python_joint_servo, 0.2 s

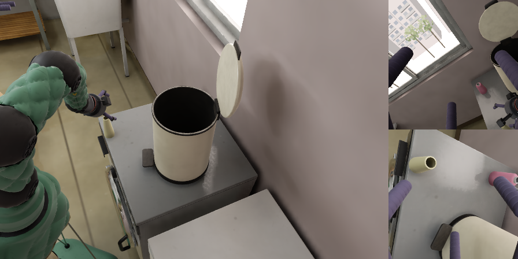R joints -7 3 84 71 49 -22 31, 541 -70 233, 61 6 -79, 78 11 61, 102. L joints -6 -36 28 125 94 38 48, 414 47 742, 64 -76 -7, -76 -63 -13, 102. Torso joints 490. Camera -161 -634 1155, 62 16 -77, 34 -94 8
right.servo_j([-0.131, 0.053, 1.471, 1.234, 0.852, -0.392, 0.537])
right.gripper.move(0.102)
left.servo_j([-0.106, -0.625, 0.489, 2.190, 1.637, 0.671, 0.844])
left.gripper.move(0.102)
torso.move(0.490)

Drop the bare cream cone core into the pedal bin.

right.servo_j([-0.099, 0.255, 1.499, 1.058, 0.598, -0.353, 0.683])
left.servo_j([-0.106, -0.625, 0.489, 2.189, 1.636, 0.672, 0.844])
